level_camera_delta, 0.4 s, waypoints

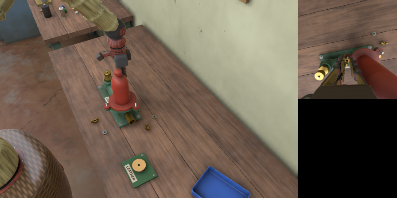R -145 773 853, 0 100 0, 32 0 -95, 14. Camera 902, -3 72 69, 100 3 0

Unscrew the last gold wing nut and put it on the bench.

R506473509500500500494
